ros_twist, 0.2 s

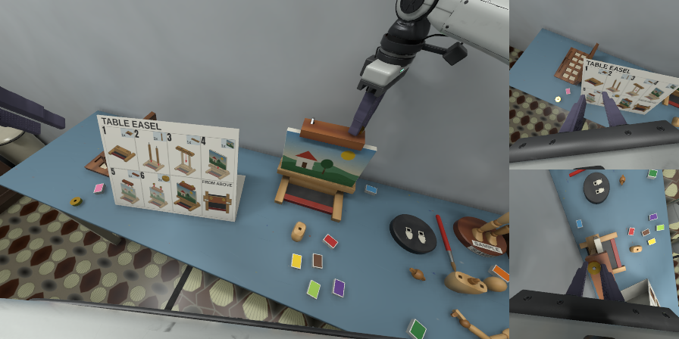R 581 -224 279, 0 0 -100, -76 66 0, 30. L 421 451 361, 48 0 -88, 26 -96 14, 40. Base. Camera 146 7 607, 63 6 -78, 9 -100 0

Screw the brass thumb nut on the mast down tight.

right_twist: {linear: {x: 0.000, y: 0.000, z: 0.000}, angular: {x: 0.00, y: 0.00, z: 0.00}}
right_gripper: {position: 0.041}
left_twist: {linear: {x: 0.000, y: 0.000, z: 0.000}, angular: {x: 0.00, y: 0.00, z: 0.00}}
left_gripper: {position: 0.040}
cmd_vel: {linear: {x: 0.000, y: 0.000}, angular: {z: 0.00}}
